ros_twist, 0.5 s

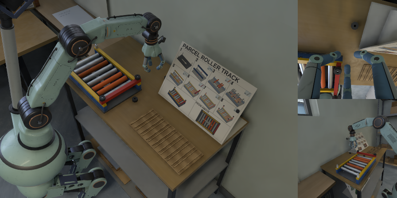R 562 46 129, 2 -6 -100, -9 -99 5, 39, tips 0 -27 146, 24 14 146, -24 14 146. Base. Camera 83 -930 1108, 28 60 -75, 90 -43 0

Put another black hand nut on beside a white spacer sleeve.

twist: {linear: {x: 0.152, y: -0.002, z: -0.130}, angular: {x: -0.13, y: 0.03, z: 0.66}}
gripper: {position: 0.039}
thumb: {thumb_x: 0.000, thumb_y: 0.000, thumb_z: 0.000}
index: {index_x: 0.000, index_y: 0.000, index_z: 0.000}
middle: {middle_x: 0.000, middle_y: 0.000, middle_z: 0.000}
cmd_vel: {linear: {x: 0.000, y: 0.000}, angular: {z: 0.000}}
